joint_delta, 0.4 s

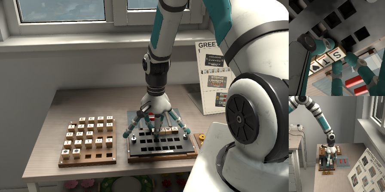R joints 49 46 107 0 28 12, 389 -381 776, 0 0 -100, 49 -87 0, 25, tips 0 -20 147, 105 -34 136, 11 17 146, -12 17 146, -108 -35 134. Torso joints 682. Base. Camera 100 367 1350, 35 -80 -48, -92 -40 -1

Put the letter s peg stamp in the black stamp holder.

R500501500500500500505t500497500i501500500m502502500r498502500l500500500 B500500500
